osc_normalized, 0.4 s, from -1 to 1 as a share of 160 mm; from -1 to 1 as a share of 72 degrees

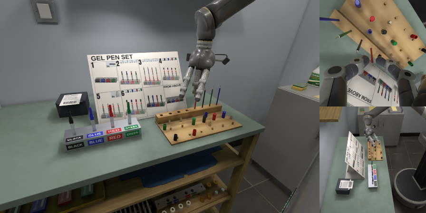R 582 -345 130, -3 5 -100, -43 90 6, 14, tips 0 -20 176, 30 125 157, 0 17 178, -30 125 157. Camera 169 194 389, 69 -56 -46, -62 -79 3

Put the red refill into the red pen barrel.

[0.000, 0.000, 0.000, 0.000, 0.000, 0.000, 1.00, 0.000, 0.092, -0.003, 0.000, 0.000, 0.000, 0.000, -0.130, -0.038, 0.000, 0.000, 0.000]
